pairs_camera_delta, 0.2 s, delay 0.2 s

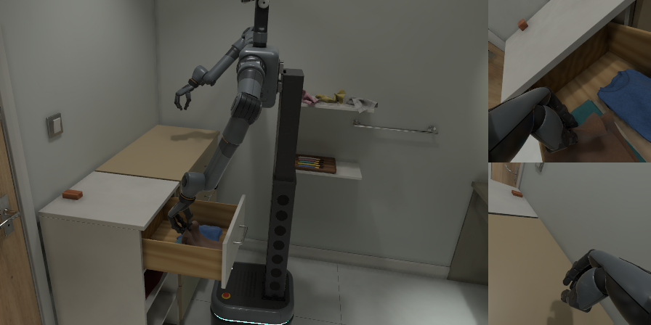R -350 -316 2206, -5 93 37, -96 5 -26, 8, tips 17 35 123, 25 59 124, 6 59 124, -14 59 120. L -237 262 1541, 27 91 32, 95 -19 -25, 3, tips 13 -29 124, 23 -47 124, 6 -51 126, -13 -48 121. Base. Camera 1735, 5 -92 -38

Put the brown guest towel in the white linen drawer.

R: position x=+0 y=+0 z=+0 grip=+1 thumb thumb_x=+0 thumb_y=+0 thumb_z=+0 index index_x=+0 index_y=+0 index_z=+0 middle middle_x=+0 middle_y=+0 middle_z=+0 ring ring_x=+0 ring_y=+0 ring_z=+0 | L: position x=-21 y=+25 z=+14 rotation rx=-0.1 ry=-0.1 rz=+0.1 grip=-3 thumb thumb_x=+6 thumb_y=-24 thumb_z=-7 index index_x=-1 index_y=+11 index_z=-5 middle middle_x=+0 middle_y=+9 middle_z=-5 ring ring_x=+0 ring_y=+0 ring_z=+0 | base forward=+0 left=+0 turn_left=+0.0
